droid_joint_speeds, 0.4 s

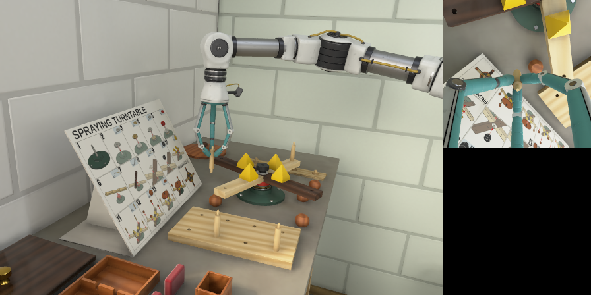R joints 105 16 -102 51 -77 89 99, 700 -49 943, 0 1 -100, -42 91 1, 9, tips 0 -11 199, 10 6 199, -9 5 199. Torso joints 288. Base. Camera 324 855 1270, 34 -89 -30, -93 -37 5

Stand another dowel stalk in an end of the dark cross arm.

[0.01, 0.28, 0.00, -0.09, -0.04, 0.05, -0.36, 1.00, 0.000, 0.000, 0.000, 0.000, 0.000, 0.000, 0.000, 0.000, 0.000, 0.000, 0.000, 0.000, 0.000]
